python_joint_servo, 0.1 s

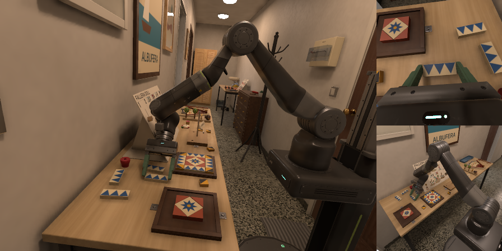R joints -3 62 66 51 59 66, 650 135 21, 4 67 -74, 100 -6 0, 79. Torso joints 509. Camera 560 724 389, 0 -96 -29, -100 -3 9
arm.servo_j([-0.046, 1.075, 1.151, 0.883, 1.036, 1.154])
arm.gripper.move(0.079)
torso.move(0.509)

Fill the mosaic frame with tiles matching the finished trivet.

arm.servo_j([-0.046, 1.075, 1.152, 0.884, 1.037, 1.153])
arm.gripper.move(0.069)
